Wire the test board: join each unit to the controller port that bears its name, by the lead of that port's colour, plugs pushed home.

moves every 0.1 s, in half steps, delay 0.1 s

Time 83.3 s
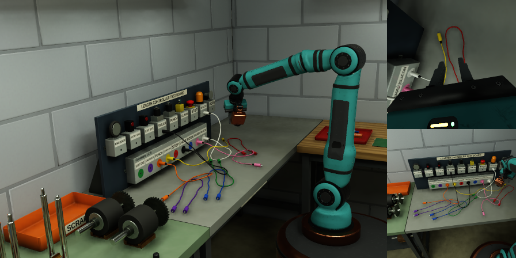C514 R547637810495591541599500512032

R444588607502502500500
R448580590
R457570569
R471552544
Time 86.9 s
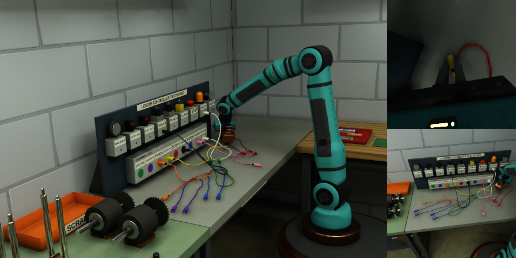C514 R535665832494591542599499515013

R530434466486492504500
R556422441480488504500
R571414418472482503500
R572408401468480504500
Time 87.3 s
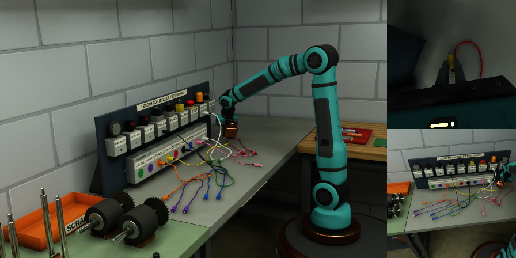C514 R539657827491593535598502519013

R561400397468478502500
R549390396472478501500
R529384396480478500500
R511382396490480499500
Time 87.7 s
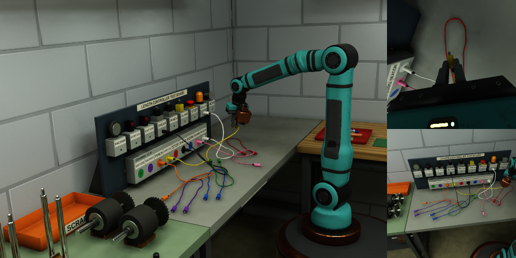C514 R550640810486598517595508530013

R494386392500484498500
R480390390506486499500
R469398385510488501500
R457404384512488503500
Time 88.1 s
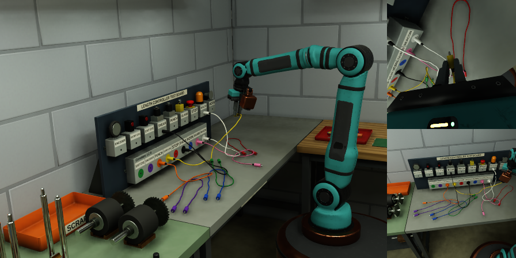C514 R550620791485598513591509540013

R448414381510488501500
R440422378508486501500
R434432375506484501500
R429438371504484502500
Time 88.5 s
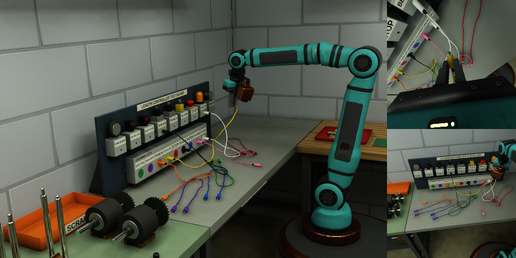C514 R542605771484597518588506547013

R427446369504484502500
R425450368502484502500
R423456368502482504500
R423462366502482504500
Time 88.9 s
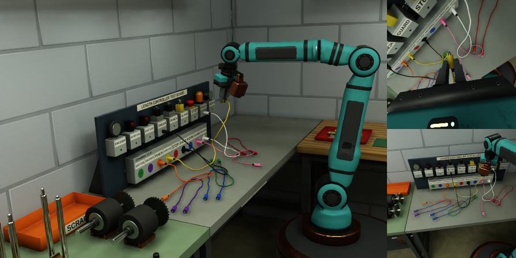C514 R529595749481596520583505555013

R423468366504482504500
R419474366506484503500
R417482366506484503500
R415488367506484503500
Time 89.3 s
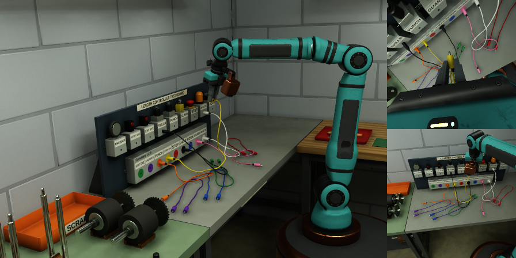C514 R516589727478595521577504564013

R413494367504484504500
R411500369504484504500
R411506369504486504500
R409512369504484504500
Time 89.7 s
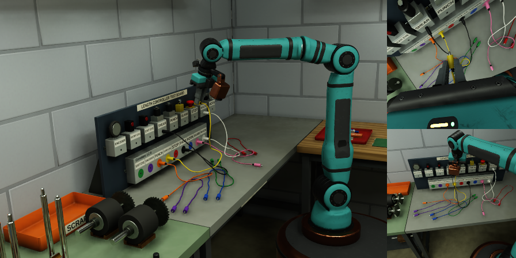C514 R499588701474594522570503571013

R407520373504484504500
R404532378504482504500
R401546388505482506500
R398560399505482506500
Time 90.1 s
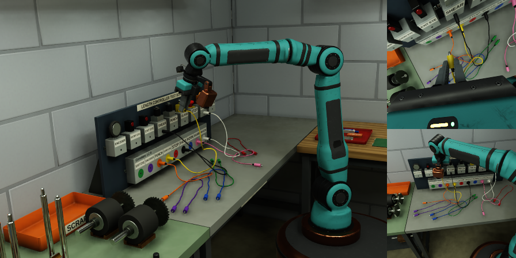C514 R484591682471593522564502577013

R398574419505482506500
R399588439505482506500
R402598471505482506500
R407598496502486504500
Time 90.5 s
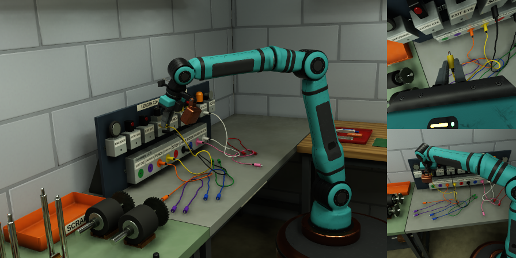C514 R466604667466592522555500583013

R419576517502490504500
R434550523
R458522519
R475508513
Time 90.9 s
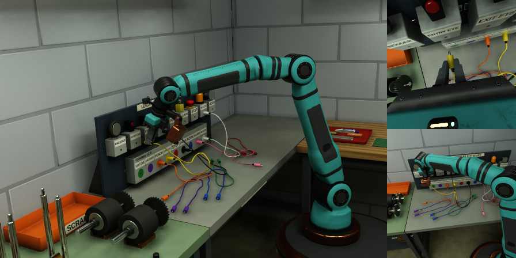C514 R451618668463591521549500587013

R489500507
hold
hold
hold
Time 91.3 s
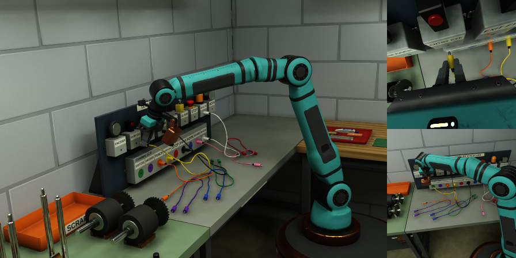C514 R447620669463590521549500587013

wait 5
R504496502
hold
hold
hold
R493496507
R485494514
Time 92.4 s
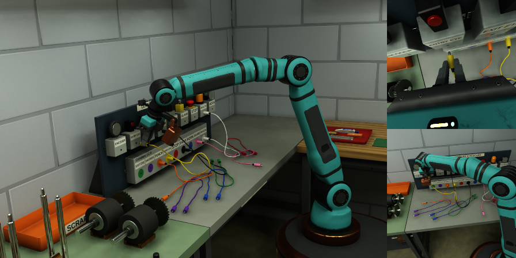C514 R447620670463590521549500587013

R481496514
R485496512
R489498507
R489496509
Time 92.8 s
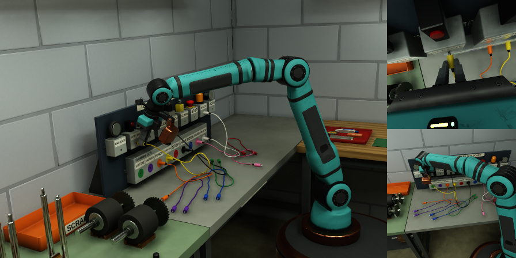C514 R444620671463590521549500587013

R487496510
R487496510
R489496509
hold
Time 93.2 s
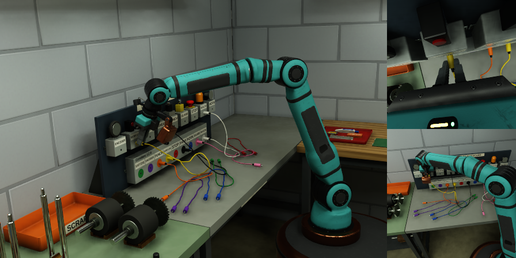C514 R442619672464591521549500587013

R500496502
R504496500
R506496499
hold
hold
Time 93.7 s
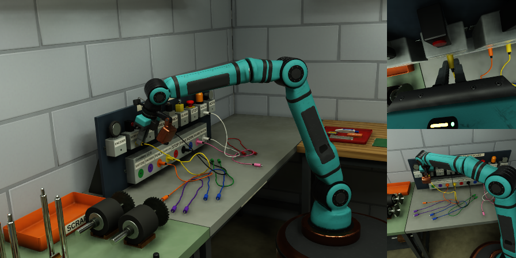C514 R442620673463590521549500587013

R506496501500500500518
hold
hold
R502496500
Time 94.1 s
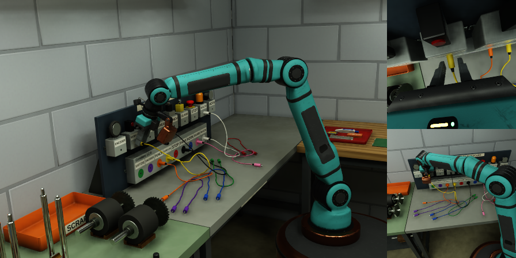C514 R442620673463590521549500587031

R504494500500502500500
R517482494500514500500
R533468486500528500500
R550464476500550500500
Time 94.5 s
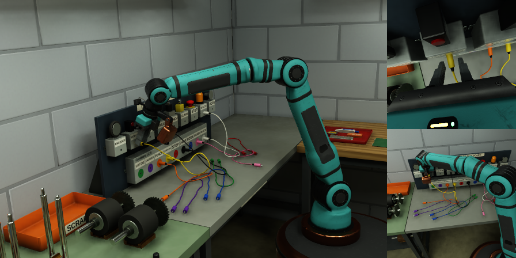C514 R444618672464591522552500585031

R557470471500568500500
R561484469500584500500
R561492469500594500500
R561502469500598500500
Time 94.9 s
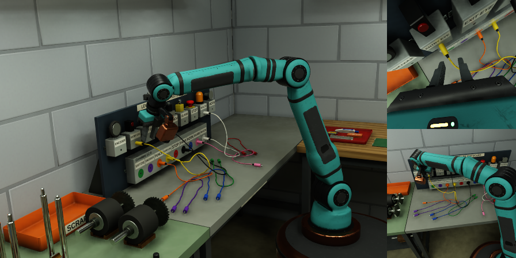C514 R452614668473591533578500563031

R557506469500600500500
R553510470500600498500
R549512470500600498500
R545512471500600498500
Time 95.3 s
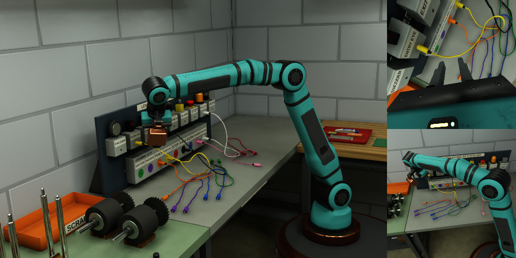C514 R462615662500591542600500500031

R541512471500600500500
R537514472500600500500
R533514470500598500500
R531514470500598498500
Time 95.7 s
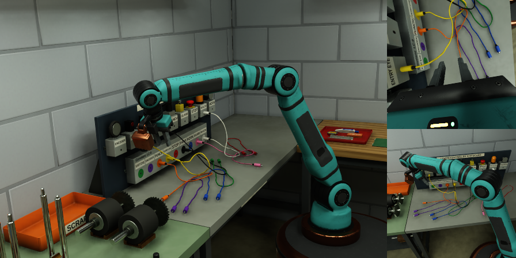C514 R468618657521591537586500450031

R525514471500600498500
R523514471500600500500
R519514470500600500500
R517514470500598500500
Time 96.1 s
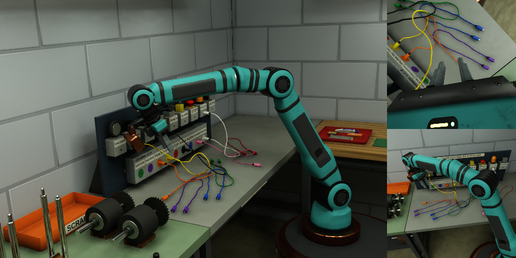C514 R472621652538591518543500410031

R515514472500600500500
R511516473500600500500
R509516473500600500500
R503514475500600500500
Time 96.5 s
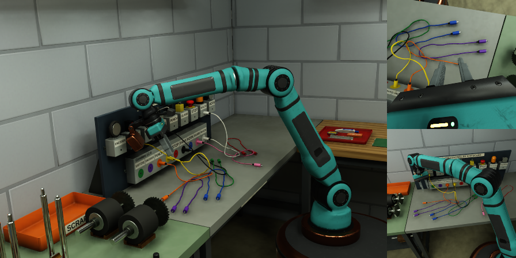C514 R475624647542591494484501401031

R501514476500598502500
R498514480500598502500
R494516483498600502500
R489516487498600500500
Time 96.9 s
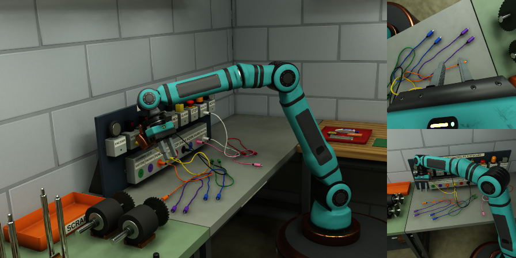C514 R475627642531591472431501427031

R485516490500600500500
R483518492500600500500
R481524494500600502500
R479538496500600502500
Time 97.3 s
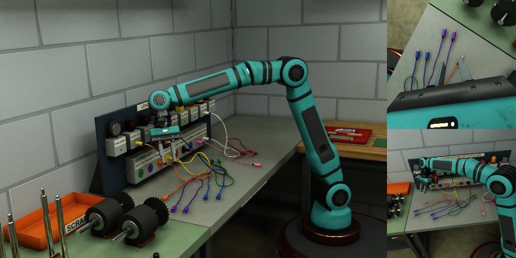C514 R472631640510591459402501479031

R478558500500596502500
R480588502500582500500
R486608504500564500500
R492606503500540500500
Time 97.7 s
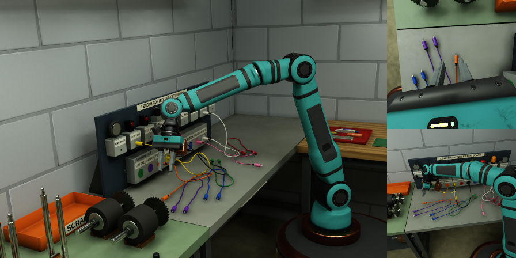C514 R468640640485591460407501536031

R498586502502522502500
R502554502
R504530500
R502512500500500500500
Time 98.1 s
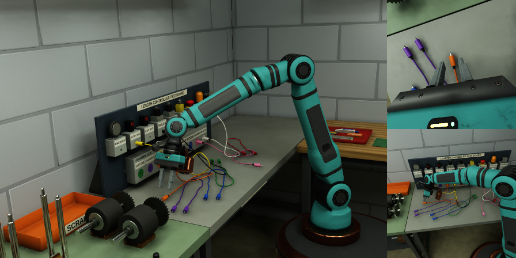C514 R467657640478591464415500553031

hold
hold
hold
hold
